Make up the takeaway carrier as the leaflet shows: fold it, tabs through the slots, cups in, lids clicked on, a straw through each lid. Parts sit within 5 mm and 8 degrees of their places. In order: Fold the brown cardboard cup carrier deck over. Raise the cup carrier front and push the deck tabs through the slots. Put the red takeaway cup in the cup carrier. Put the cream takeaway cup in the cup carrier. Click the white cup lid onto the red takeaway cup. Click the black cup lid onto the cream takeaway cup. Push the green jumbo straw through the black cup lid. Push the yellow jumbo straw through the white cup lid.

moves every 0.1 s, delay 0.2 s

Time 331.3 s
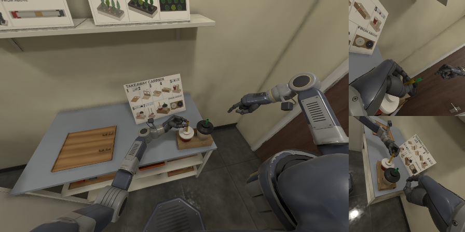C548 R588612348500600500416500554000t533578595i529610622m506540564r490537559l478537555e618589266 L518634352598499480480499402001t516466624i516445625m507455563r490457556l478459551e444631261

Lt500502500i500498500
L500499499t500503500i500497500
L499496499t499504500i499496500
L493492500t499510500i499488500m500501505r500502504l500500503
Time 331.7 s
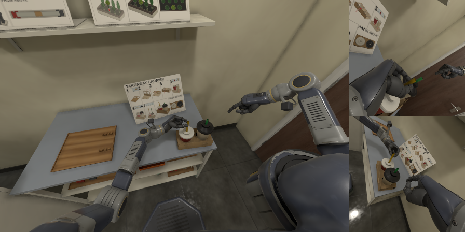C548 R587612348500600500416500554000t533578595i529610622m506540564r490537559l478537555e618589266 L518634352598499480480498402005t516468624i516443625m507455563r490457556l478459551e444631261

L486489501t499508500i499488500m500501504r500501504l500501503
L479486502m500501507r500502507l501502506
L473482504m500501506l500501503
L467480506m499500506r500499503l500500503
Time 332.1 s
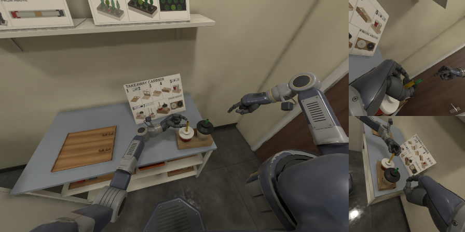C548 R587612348500600500416500554000t533578595i529610622m506540564r490537559l478537555e618589266 L513630353598499480480498402019t515477624i515430625m507456568r490459561l478460555e442631261

L463479506m499500502r500500502l500500502e485495507
L459480506m500500502r500500502
L458480507
L465484505l500500501
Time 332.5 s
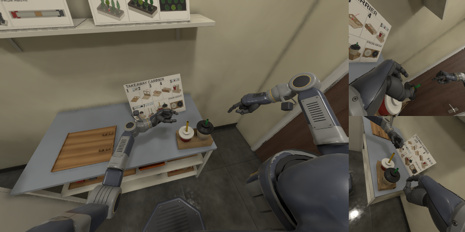C548 R588612348500600500416500554000t533578595i529610622m506540564r490537559l478537555e618589266 L498622356598499480480498402020t515478624i515429625m506457573r490459565l478460558e437630263

L475488503
L487494501
Ll501501501
hold
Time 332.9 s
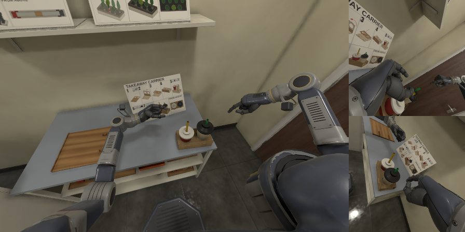C548 R588612348500600500416500554000t533578595i529610622m506540564r490537559l478537555e618589266 L487617358598499480480498402020t515478624i515429625m507457574r490459565l478460559e433628265

hold
L499499499
hold
hold
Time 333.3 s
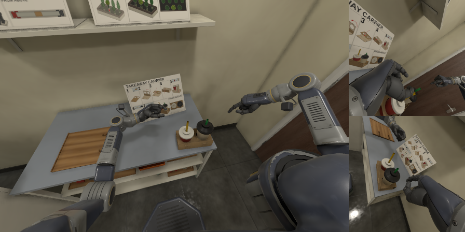C548 R588612348500600500416500554000t533578595i529610622m506540564r490537559l478537555e618589266 L487617358598499480480498402020t515478624i515429625m507457574r490459566l479461560e433628265

hold
hold
hold
hold
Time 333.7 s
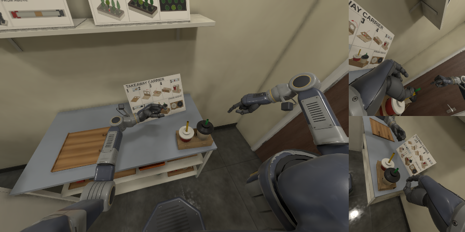C548 R588612348500600500416500554000t533578595i529610622m506540564r490537559l478537555e618589266 L486617358598499480480498402020t515478624i515429625m507457574r490459566l479461560e433628265

done
